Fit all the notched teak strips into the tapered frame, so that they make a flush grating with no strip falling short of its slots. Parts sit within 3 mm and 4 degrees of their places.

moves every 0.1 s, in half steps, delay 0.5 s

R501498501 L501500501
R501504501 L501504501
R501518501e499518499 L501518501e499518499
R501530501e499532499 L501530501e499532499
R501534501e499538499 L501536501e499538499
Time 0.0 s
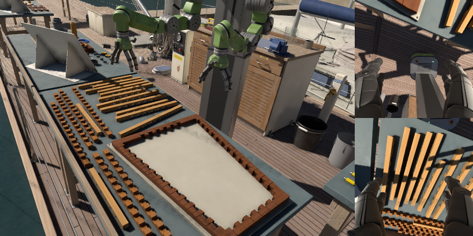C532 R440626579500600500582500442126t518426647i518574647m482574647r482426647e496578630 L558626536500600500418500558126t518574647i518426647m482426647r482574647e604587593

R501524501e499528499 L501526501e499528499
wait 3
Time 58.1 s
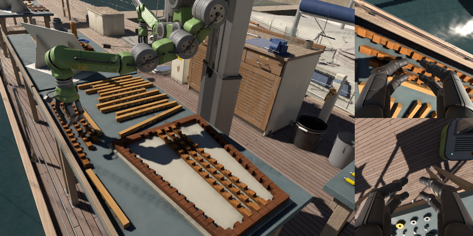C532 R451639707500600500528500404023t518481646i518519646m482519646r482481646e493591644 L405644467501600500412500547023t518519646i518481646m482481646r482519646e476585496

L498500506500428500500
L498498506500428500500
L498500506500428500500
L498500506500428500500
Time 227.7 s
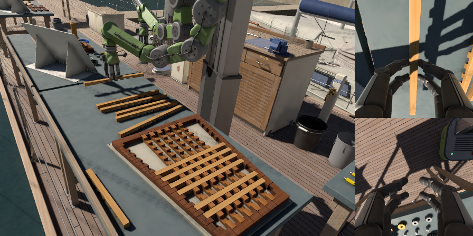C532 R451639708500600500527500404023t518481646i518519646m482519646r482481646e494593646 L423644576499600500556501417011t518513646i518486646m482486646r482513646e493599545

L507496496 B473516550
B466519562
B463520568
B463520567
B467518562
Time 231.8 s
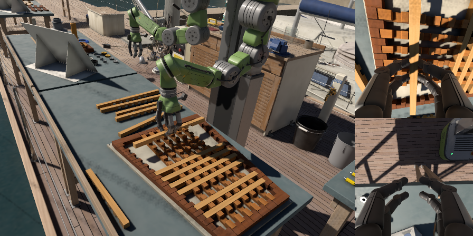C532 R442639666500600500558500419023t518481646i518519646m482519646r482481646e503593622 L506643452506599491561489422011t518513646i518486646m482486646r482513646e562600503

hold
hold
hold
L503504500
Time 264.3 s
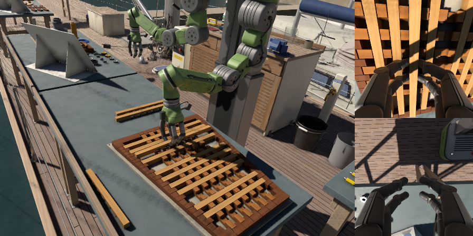C532 R442639666500600500558500419023t518481646i518519646m482519646r482481646e503595622 L508650448508599490558488419011t518513646i518486646m482486646r482513645e562604502

L503500500
hold
Lt500478489i501532482m501532482r501470483
L503502500t500491496i500514494m500514494r500486494
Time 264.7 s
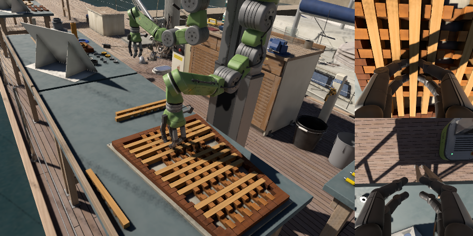C532 R442639666500600500558500419023t518481646i518519646m482519646r482481646e503595622 L509652448501600500558499419011t518513646i518486646m482486646r482513645e563604500

Lt500501500i500500501m500500501r500500501
Lt500501500i500499500m500499500r500501500
L503498500t500501500i500498500m500498500r500502500
L503496500t500501499i500498499m500498499r500502499
L503492500t500502500i500498500m500498500r500502500
L500478503r500502500
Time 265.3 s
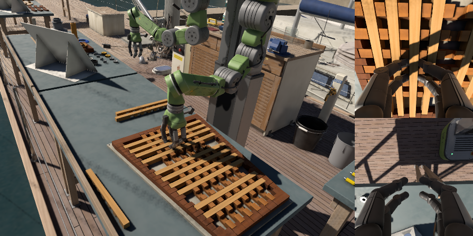C532 R442639666500600500558500419023t518481646i518519646m482519646r482481646e503595622 L509652448500600501558500419013t518514646i518485646m482486646r482514646e564605499

L499460512t500501500
L490456542t500501500i500499500m500499500r500502500
L478464573t500501500
L471476592t500502501m500498501r500502501
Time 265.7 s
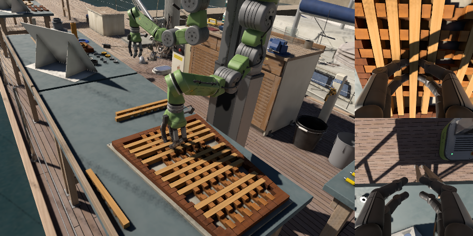C532 R442639666500600500558500419023t518481646i518519646m482519646r482481646e503595622 L509652448500600501558501419017t518516646i518483646m482483646r482516646e564604499

L469484598i500499501r500501501
Re500502500 L469490598t500501500e503494534
L469494598
L471496599
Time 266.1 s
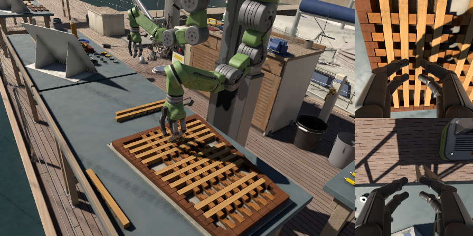C532 R443639666500600500558500419023t518481646i518519646m482519646r482481646e503595622 L507645453500600500559500419020t518518646i518482646m482482646r482518646e563602501

L475498600
L482498600
L488500602
L496502603
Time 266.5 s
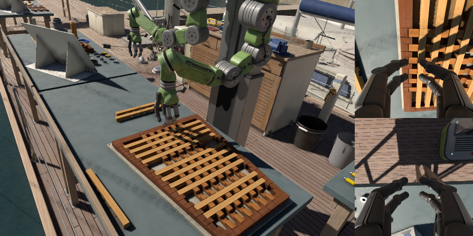C532 R442639666500600500558500419023t518481646i518519646m482519646r482481646e503595622 L500641474500600500558500419023t518519647i518481647m482481647r482519647e564602509

L503504606
L507508603502500501500
L508512599
L507512583
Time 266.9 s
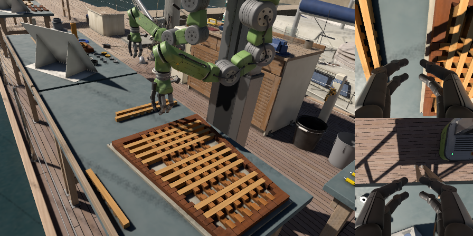C532 R442639666500600500558500419023t518481646i518519646m482519646r482481646e503595622 L495641495500600500559500419023t518519646i518481647m482480647r482519647e565602515

L505510562
L504506535
hold
hold
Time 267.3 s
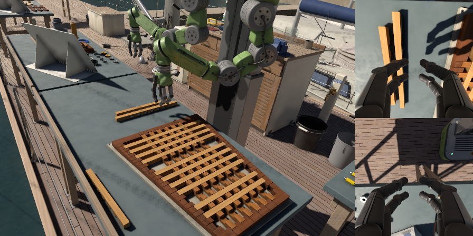C532 R442639666500600500558500419023t518481646i518519646m482519646r482481646e503595622 L495642514500600500559500419023t518519646i518481647m482480647r482519647e567605520

hold
L483504486
L464510472
L446514459
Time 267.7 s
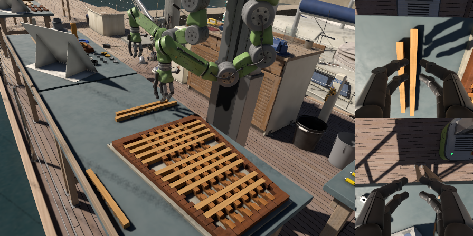C532 R442639666500600500558500419023t518481646i518519646m482519646r482481646e503595622 L495644528500600500559500419023t518519646i518481647m482480647r482519647e568607523

L436518452
L433518450
L438520453
L459524468
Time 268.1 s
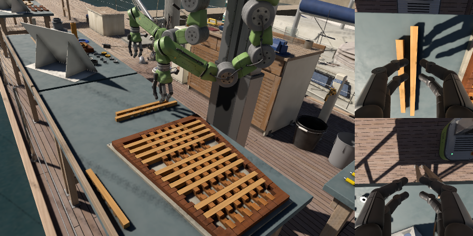C532 R443639666500600500558500419023t518481646i518519646m482519646r482481646e503595622 L494645527500600501559501419023t518519646i518481647m482480647r482519647e567607523

L480526483
L496518495
L502504497
L506500495
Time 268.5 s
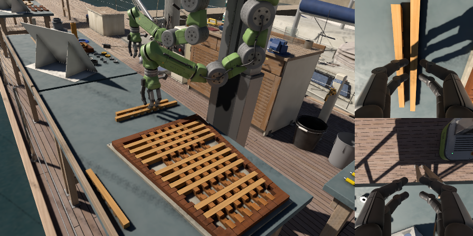C532 R442639666500600500558500419023t518481646i518519646m482519646r482481646e503595622 L479649517501600501559500419023t518519646i518481647m482480647r482519647e555607521

L509502491
L510504490
L510502490
L506502495
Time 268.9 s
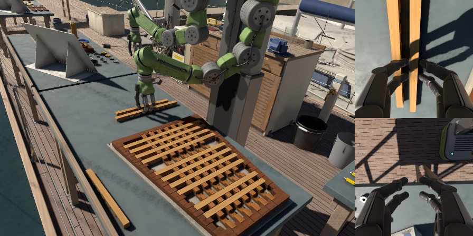C532 R442639666500600500558500419023t518481646i518519646m482519646r482481646e503595622 L475654514500600501559501419023t518519646i518481647m482481647r482519647e550608519

hold
L502502501
L500502503t500498500i500504499m500504499r500497500
L502502501t500496500i500506499m500506499r500495500
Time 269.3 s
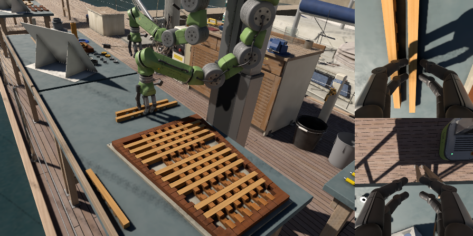C532 R442639666500600500558500419023t518481646i518519646m482519646r482481646e503595622 L476654512500600501559501419023t518519646i518481647m482481647r482519647e551609519

L503502500t500496500i500506500m500506500r500495500
Lt500496500i500505500m500505500r500495500
Lt500496499i500506498m500506498r500493498
Lt500486494i500521490m500521490r500478490
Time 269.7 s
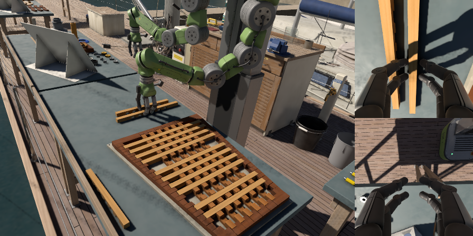C532 R442639666500600500558500419023t518481646i518519646m482519646r482481646e503595622 L476655512500600501559500419023t518519646i518481647m482481647r482519647e552609518

L502498501t500477488i500534480m500534480r500465480
L502486501t500474486i500537477m500537477r500462476
L503474500
L503462500
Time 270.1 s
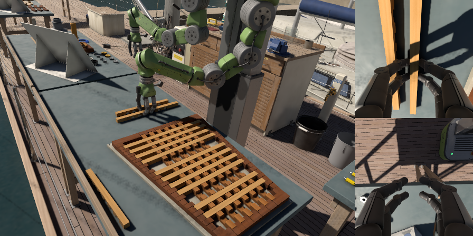C532 R442639666500600500558500419023t518481646i518519646m482519646r482481646e503595622 L476655512500600501559501419015t518516647i518485647m482485647r482516647e552609519

L503456500
L501458498
L503470500
L503484500
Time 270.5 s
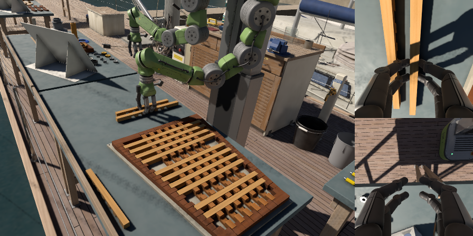C532 R442639666500600500558500419023t518481646i518519646m482519646r482481646e503595622 L476654512500600501559501419012t518514646i518487646m482487646r482514646e551609519

hold
hold
L512494479
L524490456498500499500
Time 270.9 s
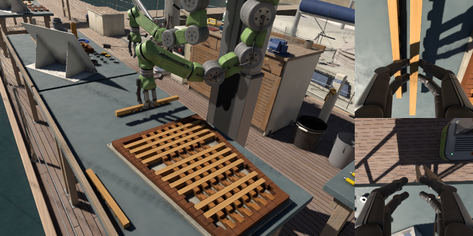C532 R442639666500600500558500419023t518481646i518519646m482519646r482481646e503595622 L476646512500600501559501419011t518514646i518487646m482486646r482514646e550606518

L536486430497498498500
L544486414495500497500
L550488406495500497500
L550492403
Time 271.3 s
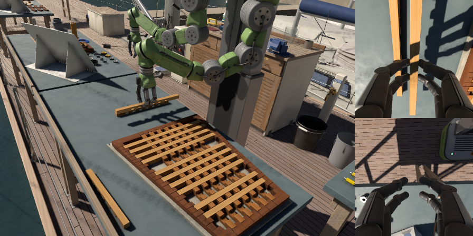C532 R442639666500600500558500419023t518481646i518519646m482519646r482481646e503595622 L476645512500600501559501419011t518514646i518487646m482486646r482514646e550605518

L549494404495500497500
L550498406495500497500
L553500405495500497500
L553500405494500498500
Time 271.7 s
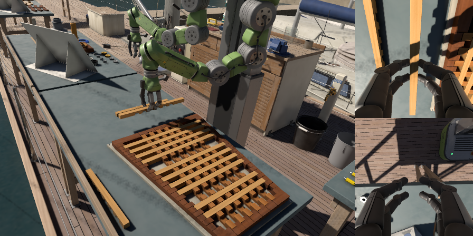C532 R442639666500600500558500419023t518481646i518519646m482519646r482481646e503595622 L483642499501600499559498419011t518514646i518487646m482486646r482514646e554603515

L554502408494500498500
L554504408495498497500
L555506406495498497500
L555508406493500495500
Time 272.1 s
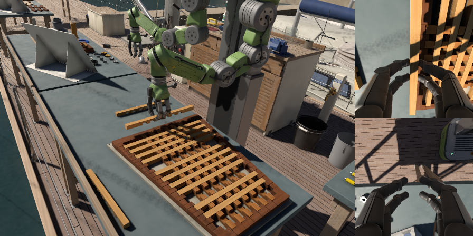C532 R442639666500600500558500419023t518481646i518519646m482519646r482481646e503595622 L494642476503600496559495419011t518514646i518487646m482486646r482514646e559602510

L555510409
L553514415494500498500
L543512430
L532510449496500499500
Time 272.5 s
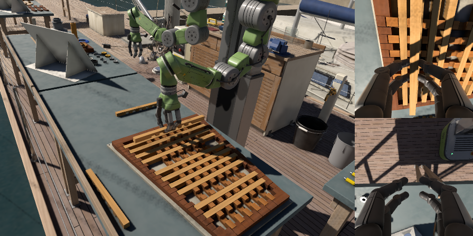C532 R442639666500600500558500419023t518481646i518519646m482519646r482481646e503595622 L505642457505600493559492420011t518514646i518487646m482486646r482514646e562602505

L517506473
L507500490
L502498501498500499500
Li500536477m500536477r500464478
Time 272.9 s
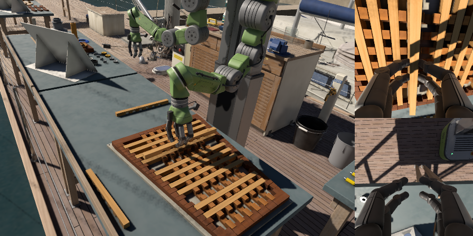C532 R442639666500600500558500419023t518481646i518519646m482519646r482481646e503595622 L514645440506599491559489420011t518514646i518487646m482486646r482514646e563602498

hold
L503500500
L503504500
L503508500
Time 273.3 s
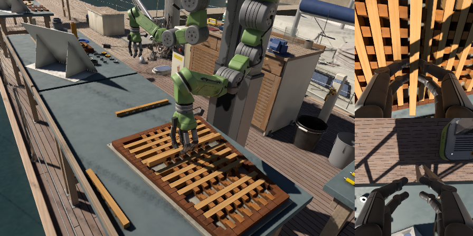C532 R443639666500600500558500419023t518481646i518519646m482519646r482481646e503595622 L519646433507599489559487420011t518514646i518487646m482486646r482514646e564603496

L502510501
L502510501
L503508502
L508506503
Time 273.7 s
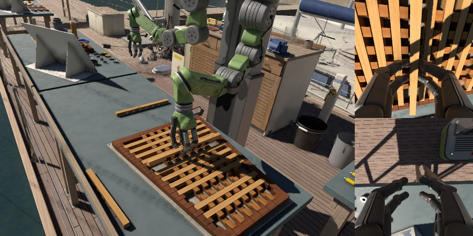C532 R442639666500600500558500419023t518481646i518519646m482519646r482481646e503595622 L518646433507599488559486420011t518514646i518487646m482487646r482514646e564603496

L509504504501498498500
L508504503502500497500
L503504502504500498500
L501504506504500501500
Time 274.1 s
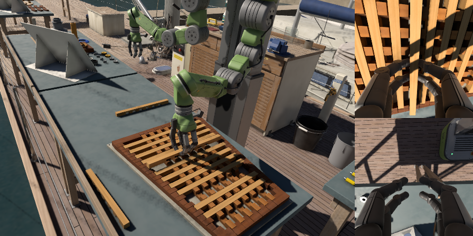C532 R442639666500600500558500419023t518481646i518519646m482519646r482481646e503595622 L518648433507599488559486420011t518514646i518487646m482487646r482514646e564604496

L499506504507500505500
L503510500510500507500
L504510498513500509500
L505510496515500510500
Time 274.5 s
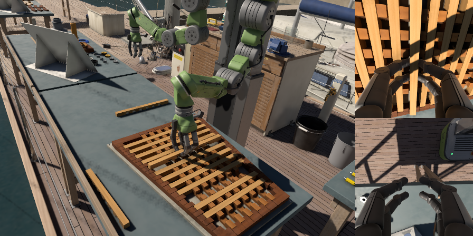C532 R442639666500600500558500419023t518481646i518519646m482519646r482481646e503595622 L519649434509599489559486420011t518514646i518487646m482487646r482514646e564604496

L505508496510500510500
hold
hold
L503502500t500479489i500531482m500531482r500468482
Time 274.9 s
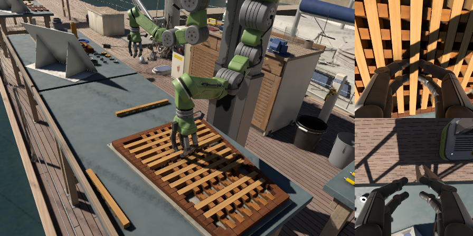C532 R443639666500600500558500419023t518481646i518519646m482519646r482481646e503595622 L519651434505600495559492420011t518514646i518487646m482487646r482514646e564604495

Lt500491496i500514494m500514494r500486494
L503500500t500501500i500500501m500500501r500500501
L503498500t500501500i500499500m500499500r500501500
L503494500t500501500i500499500m500499500r500502500
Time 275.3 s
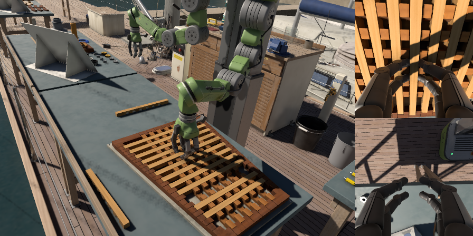C532 R442639666500600500558500419023t518481646i518519646m482519646r482481646e503595622 L519652433500600500559500419011t518514646i518487646m482487646r482514646e565604493

L502490501t500502499i500498499m500498499r500502499
L499472509
L492456521t500501500
L479458554i500498500m500498500r500502500
L464470585t500501501m500498501
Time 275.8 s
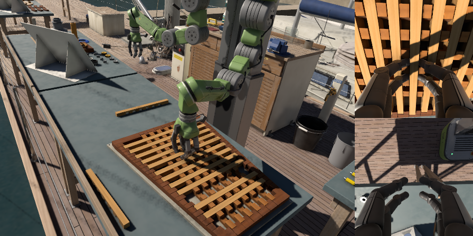C532 R442639666500600500558500419023t518481646i518519646m482519646r482481646e503595622 L519652433500600500559500419016t518516646i518485647m482485646r482515647e565604493

L456480603i500498501
L454486605
L454492605m500499500
L456494603
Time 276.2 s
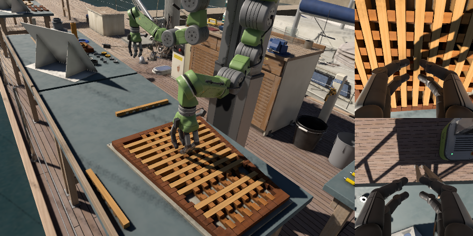C532 R442639666500600500558500419023t518481646i518519646m482519646r482481646e503595622 L518647435500600500559500419019t518518645i518483646m482483646r482517646e565603494

L456494603
L457496605502502501500
L459498606
L462500608
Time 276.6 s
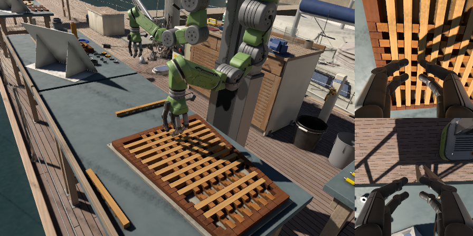C532 R442639666500600500558500419023t518481646i518519646m482519646r482481646e503595622 L509642458501600500559499419022t518519646i518481647m482481647r482519646e565603503

L465500608
L469500608
L471502609
L473506611
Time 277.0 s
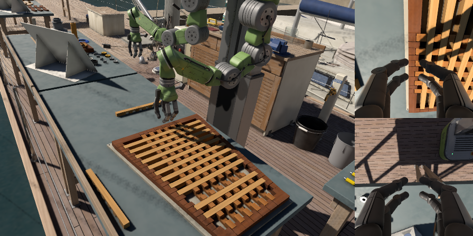C532 R442639666500600500558500419023t518481646i518519646m482519646r482481646e503595622 L499641480501600499559499419022t518519646i518481647m482481646r482519646e564604510

L474508609
L474510605
L479510588
L486508564502502501500
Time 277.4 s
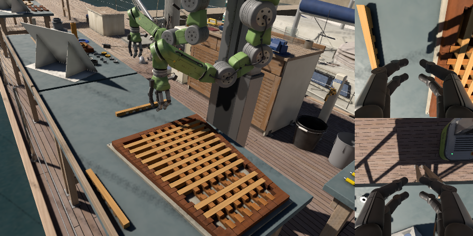C532 R442639666500600500558500419023t518481646i518519646m482519646r482481646e503595622 L491641502501600499559499419022t518519646i518481647m482481646r482519646e562605516

L494504533
Le512468501
hold
hold
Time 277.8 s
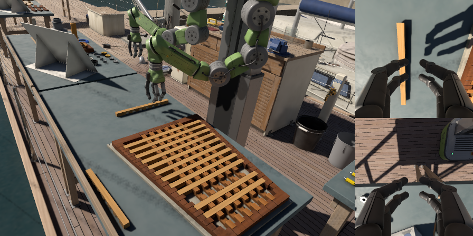C532 R442639666500600500558500419023t518481646i518519646m482519646r482481646e503595622 L485643525501600499559499419022t518519646i518481647m482481646r482519646e558607522

L487510488
L469524478
L463536473
L466540476500500503500
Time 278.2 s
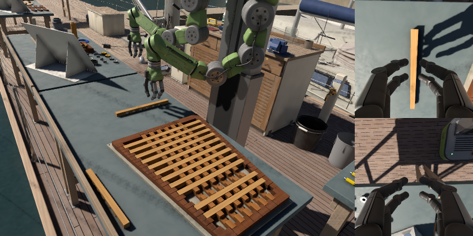C532 R442639666500600500558500419023t518481646i518519646m482519646r482481646e503595622 L484644531500600500558500418022t518519646i518481647m482481646r482519646e556608525

L480536483
L495528494t500498500i500503500m500502500r500498500
L504516498t500496500i500505500m500505500r500496500
Li500505500
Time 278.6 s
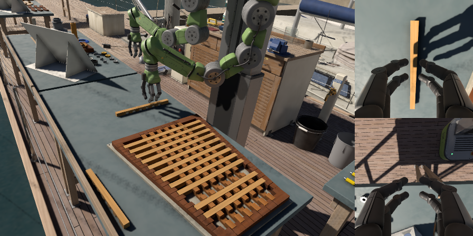C532 R443639666500600500558500419023t518481646i518519646m482519646r482481646e503595622 L479648528501600500558500418022t518519646i518481647m482481646r482519646e553609524

L504502501t500496500i500505499m500505500r500496500
Lt500501500i500502499m500501500r500501500
L503500500t500490496i500516493m500515494r500486494
L503496500t500480490i500529485m500528485r500472485
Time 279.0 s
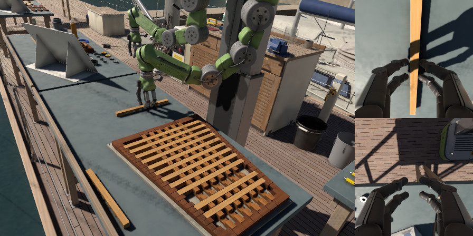C532 R442639666500600500558500419023t518481646i518519646m482519646r482481646e503595622 L475655526500600500558500418020t518518646i518482647m482481646r482518646e550612523

L503486500t500472485i500537477m500537477r500462477
L503474500i500536478r500464479
L503462500t500474486m500535479
L503456500
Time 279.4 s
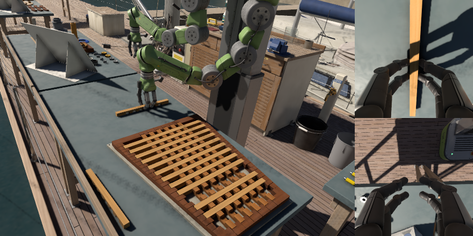C532 R442639666500600500558500419023t518481646i518519646m482519646r482481646e503595622 L476655526499600500558500418016t518516647i518485647m482484647r482516646e551612523

L502460501
L503470500
L503482500
hold
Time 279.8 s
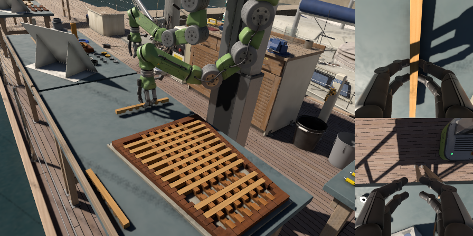C532 R442639666500600500558500419023t518481646i518519646m482519646r482481646e503595622 L476652526499600500558501418011t518514646i518487646m482486646r482514645e550611523

hold
hold
L513496475
L527494448498500499500
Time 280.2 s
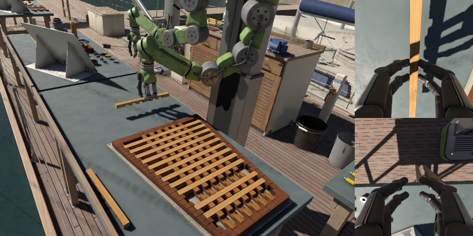C532 R442639666500600500558500419023t518481646i518519646m482519646r482481646e503595622 L476645526499600500558501418011t518514646i518487646m482486646r482514645e549608523

L540490423
L549488407498498496500
L553490398
L554492396497500498500
L554494396497500498500
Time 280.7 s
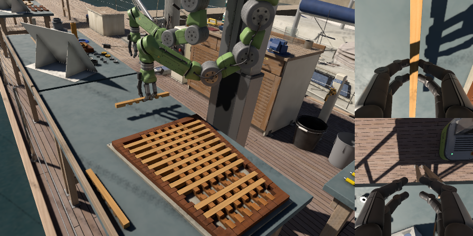C532 R442639666500600500558500419023t518481646i518519646m482519646r482481646e503595622 L476644524500600500558500418011t518514645i518487646m482486646r482514645e549608523

L554494396497500498500
L556496397495500497500
L558496399
L558498399498500496500
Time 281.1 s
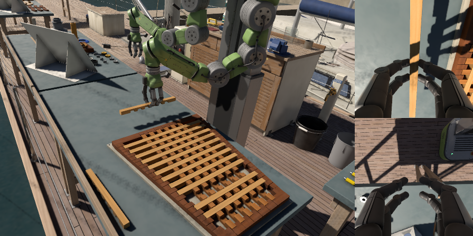C532 R443639666500600500558500419023t518481646i518519646m482519646r482481646e503595622 L485643506501600499558499419011t518514645i518487646m482486646r482514645e556606517

L559500400498500496500
L563500402495498497500
L567500403495498497500
L569500404
